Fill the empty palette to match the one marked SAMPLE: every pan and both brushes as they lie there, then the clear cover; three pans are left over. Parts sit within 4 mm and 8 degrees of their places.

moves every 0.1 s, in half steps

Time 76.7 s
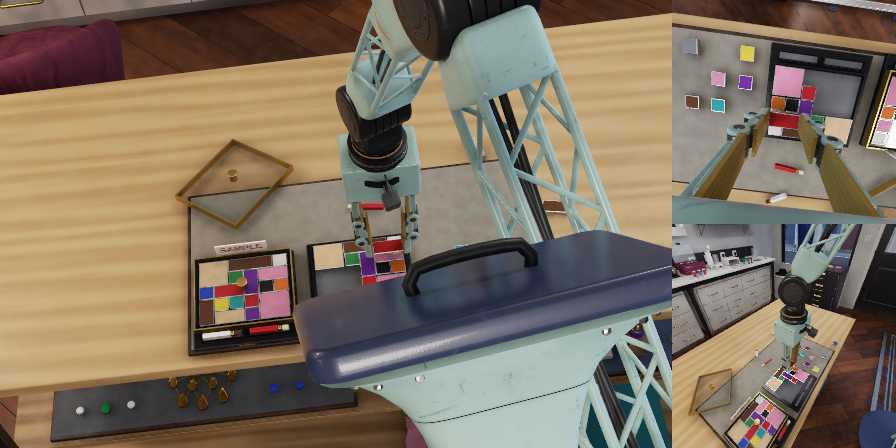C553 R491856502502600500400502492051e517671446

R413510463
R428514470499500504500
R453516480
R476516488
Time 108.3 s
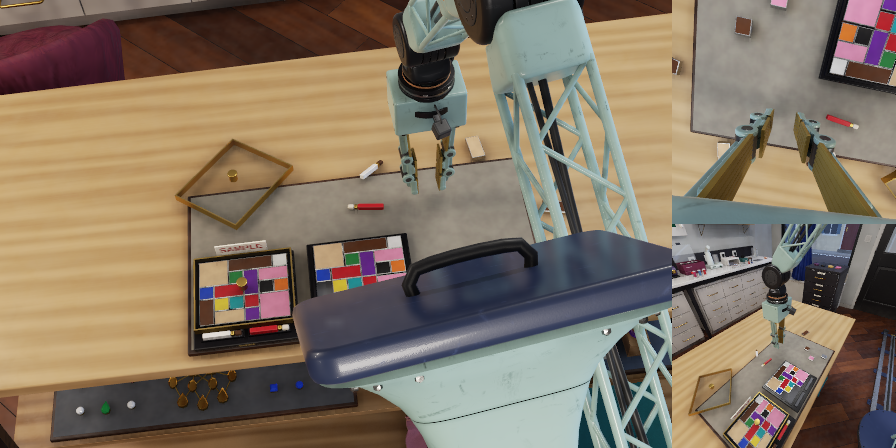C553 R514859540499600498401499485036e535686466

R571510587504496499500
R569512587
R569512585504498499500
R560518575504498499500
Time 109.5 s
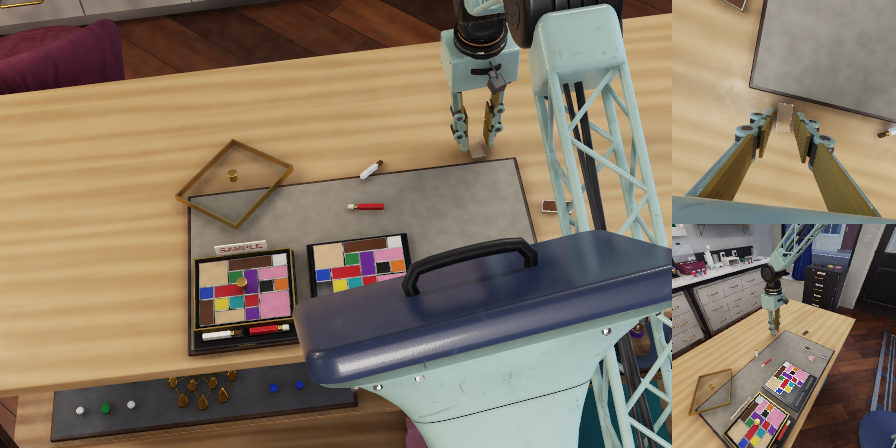C553 R537865567500600500402500481036e549703479

hold
R500508500
R500514500
R500518500
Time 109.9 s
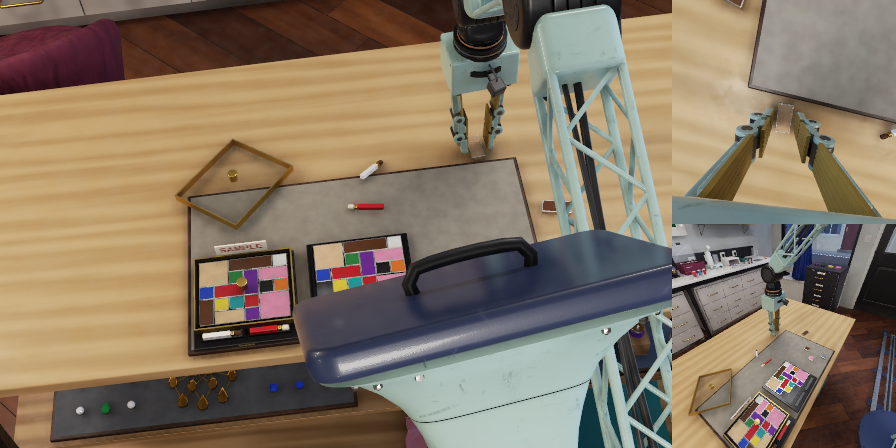C553 R537867567500600500402500481036e549704480

R500514500
R500510500
hold
hold
R500500500500498500486
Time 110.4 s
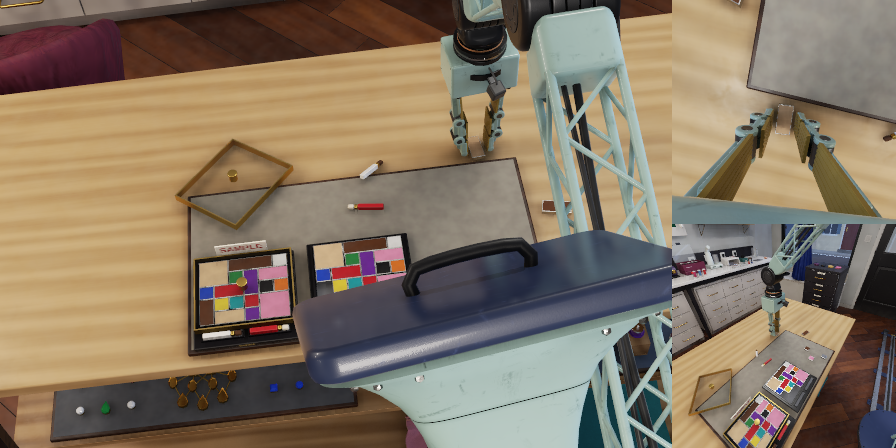C553 R537869567500600500402500481036e549705480

hold
R500502500500500500500
hold
hold
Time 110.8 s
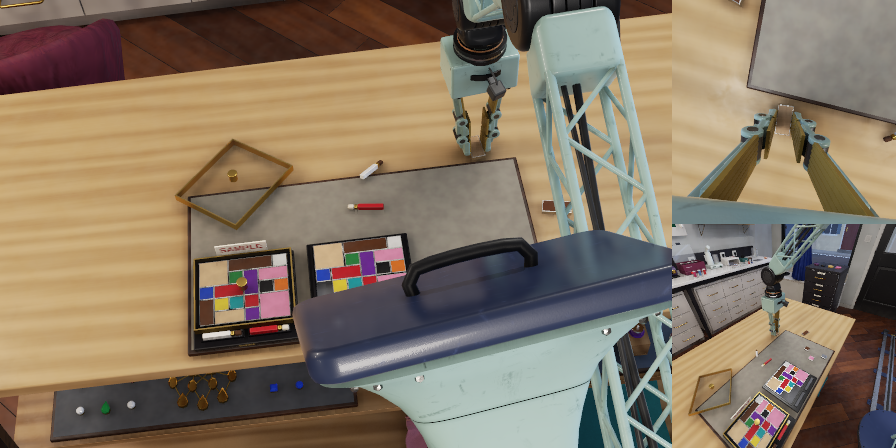C553 R537869567500600500402500481025e549705480

hold
R498500500500500500496
hold
R500500500
hold
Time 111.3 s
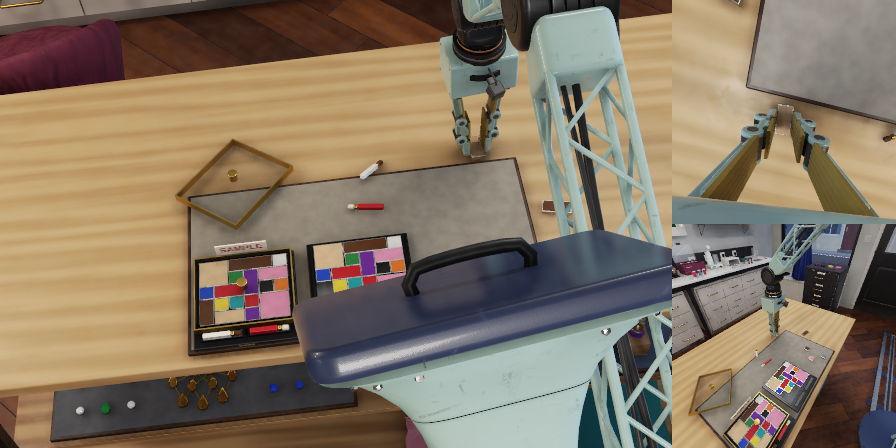C553 R536869567500600500402500481025e549705480

hold
R497488495
R492474488500498500500
R477462468500492500500
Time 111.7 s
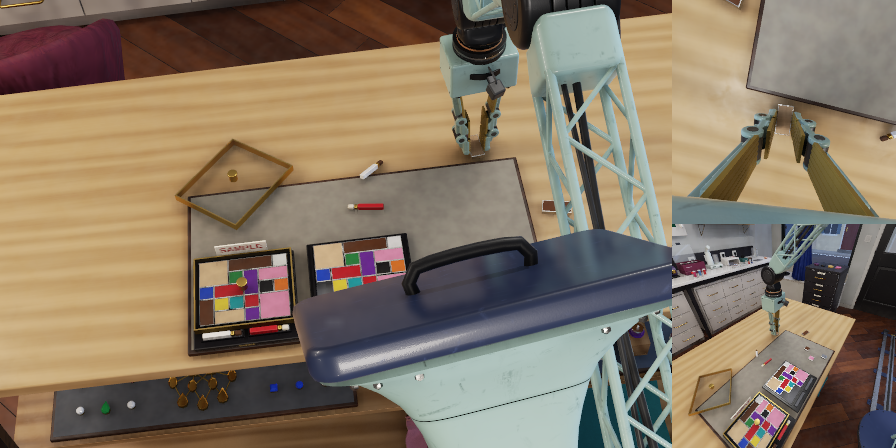C553 R536867566500600500402500480025e549703479

R459462444500482500500
R444466422498468498500
R438470410498458498500
R434478408496452499500
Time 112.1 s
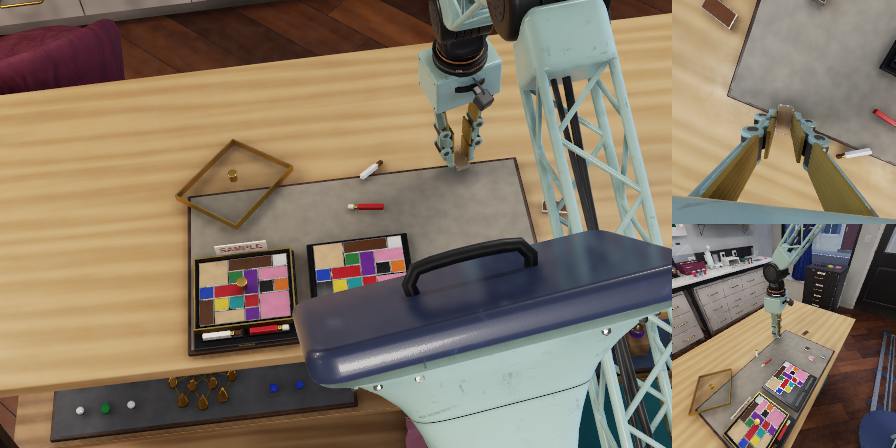C553 R526860552500600502408501461025e542690470

R433484406494452499500
R433488406494452501500
R433490406496452501500
R433490404496452501500
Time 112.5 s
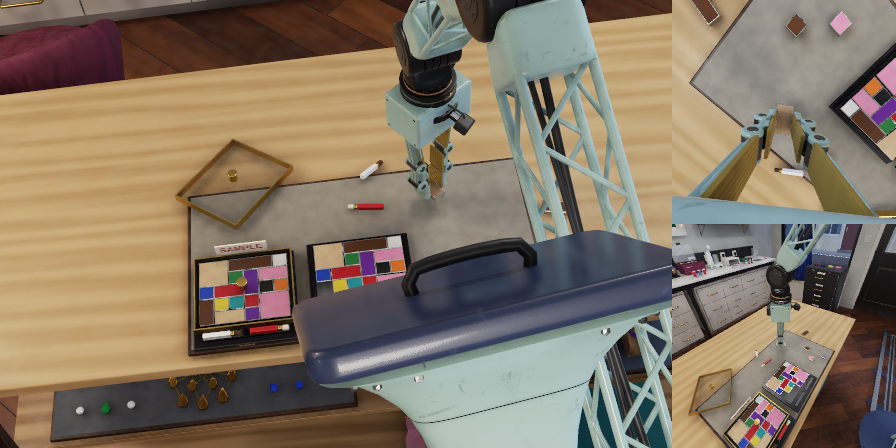C553 R512857533500600502427501432025e533680460

R431494405496452499500
R431496405496450499500
R433498406494450501500
R433500404494452501500
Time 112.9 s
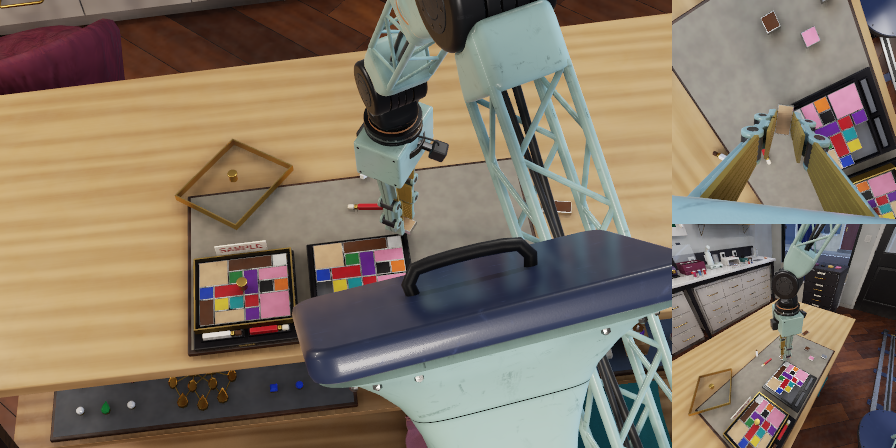C553 R498856513501600502455502411025e523673451

R433502406496454501500
R431504405496452501500
R432506408498452502500
R439510417496454501500
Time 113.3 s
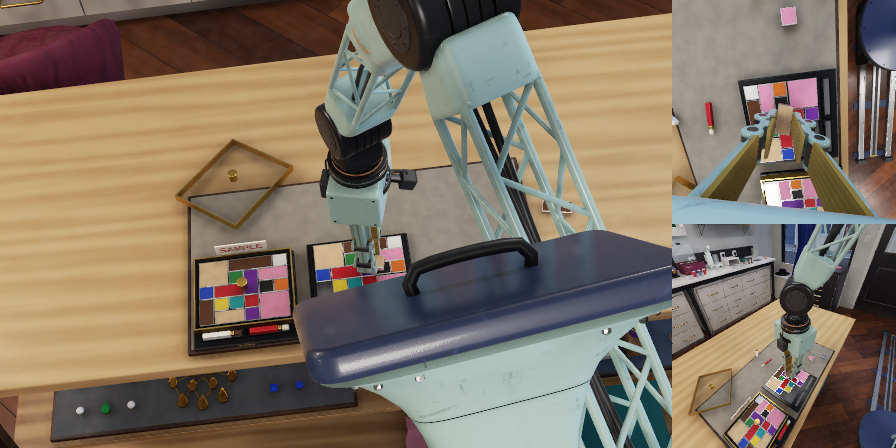C553 R486856496501600501483501401025e512669441

R449512429496460501500
R468516452496474501500
R480516474498486502500
R491510490
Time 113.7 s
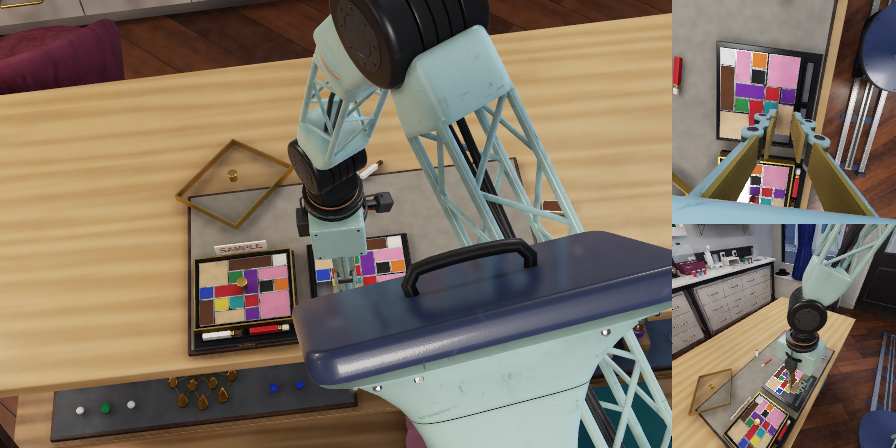C553 R476859483501600501508501400025e505669437

R498504498498498502500
hold
hold
R498506500
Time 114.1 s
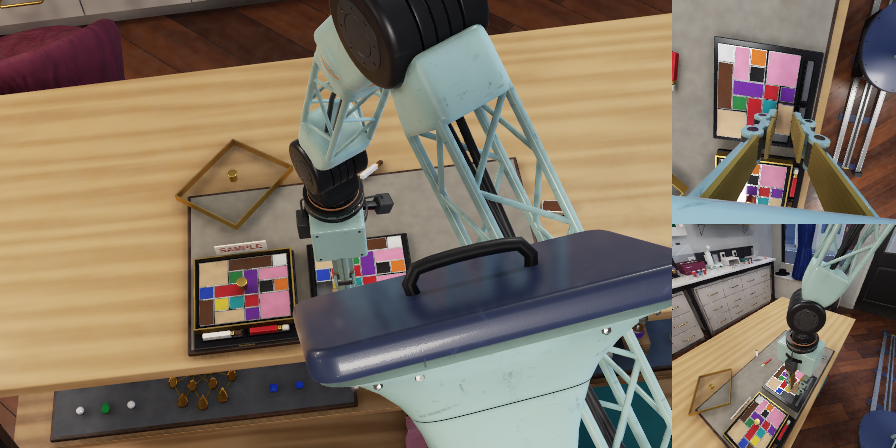C553 R476860482500600500509500400025e505670438

R498512500
R498516500
R500512500
R504508501
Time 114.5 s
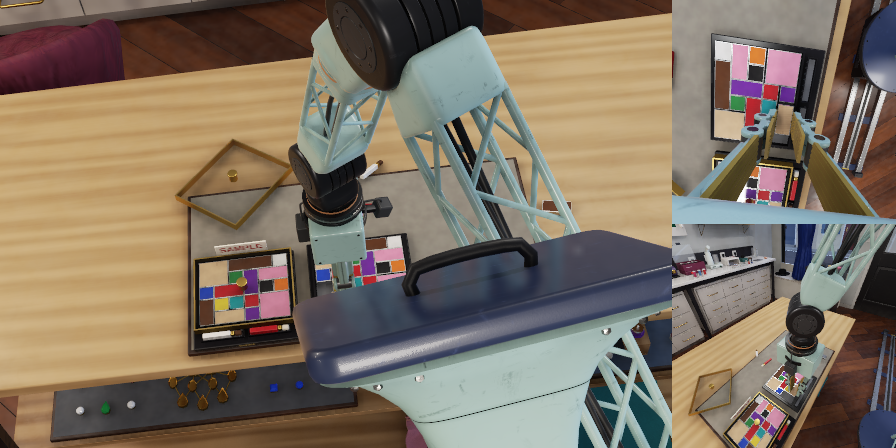C553 R476862482500600500509500400025e504671439

R508504501
hold
R504500501500500500514
R502500500500500500506
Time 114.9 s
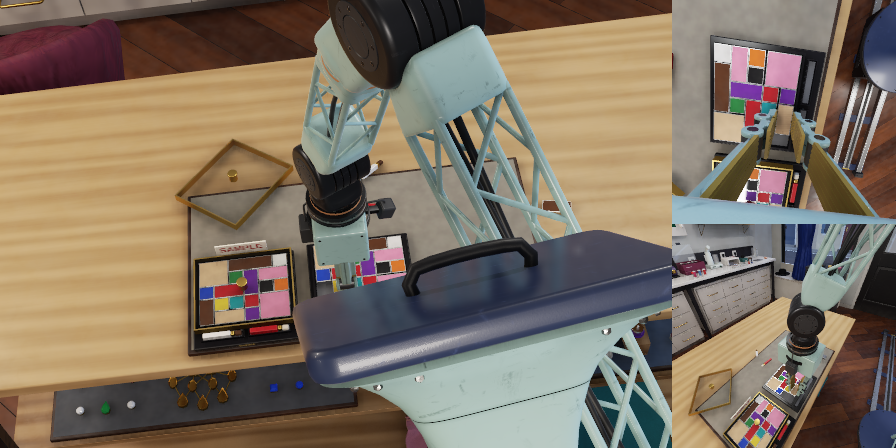C553 R477863482500600500509500400025e505672440

hold
hold
hold
hold
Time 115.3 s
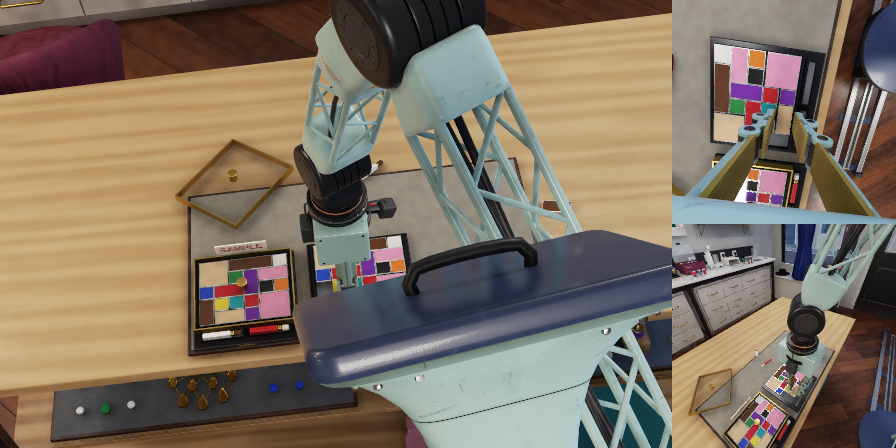C553 R477863483500600500509500400031e505672440

hold
hold
R507492505
R521486510500500500505
R545482522
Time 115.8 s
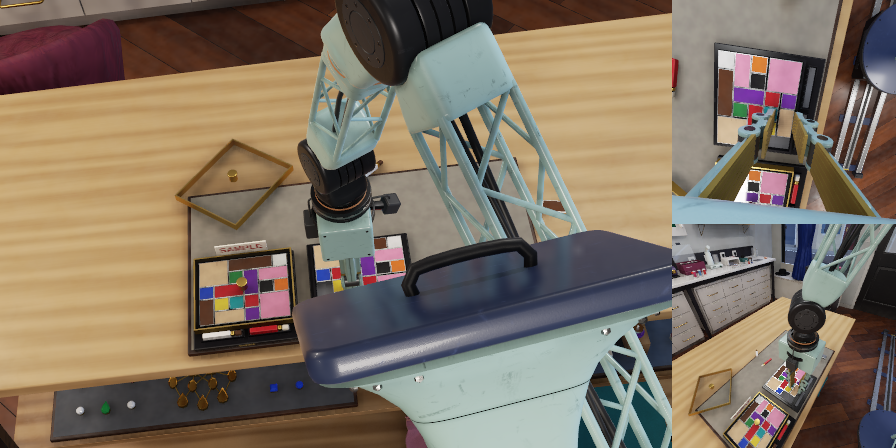C553 R479861483500600500509500400031e506671440

R569486534500502500500
R589490547500506500500
R599492551500508500500
R603494552500508498500
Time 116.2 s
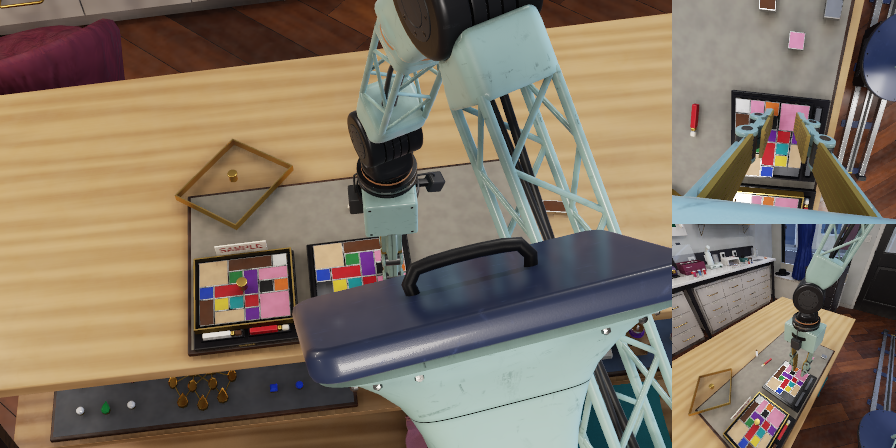C553 R495859492499600500506500400036e519669444

R603496552500508498500
R603498552501508496500
R605500552501508496500
R603502552501508496500
